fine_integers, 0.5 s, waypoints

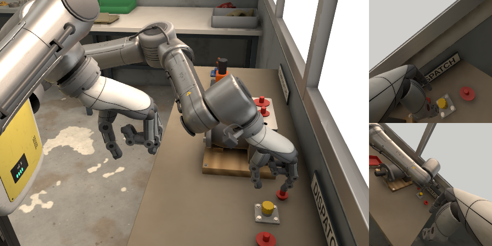R 435 -201 263, 0 0 -100, 100 9 0, 27, tips 14 21 134, 17 81 135, 7 47 80, -11 43 72. L 718 -129 97, 0 0 -100, -99 17 0, 24, tips 14 -23 134, 16 -79 135, 7 -47 80, -11 -43 71. Base. Camera 506 -654 595, 3 85 -53, 100 -4 -1
43472,-20104,26274,21164,23205,34,2682,1368,2097,13441,1653,8084,13533,681,4715,8026,-1099,4348,7151,71783,-12936,9655,20241,-24008,-20,2386,1400,-2262,13391,1643,-7876,13534,653,-4660,8013,-1058,-4319,7143,0,0,0

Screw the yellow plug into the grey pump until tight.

43472,-20102,26274,21164,23205,36,2728,1348,2088,13416,1649,8099,13535,679,4671,8019,-1098,4347,7182,71883,-12840,4155,20136,-24096,-42,2380,1400,-2362,13391,1655,-7826,13527,621,-4723,7955,-1060,-4319,7152,-8,3,-2
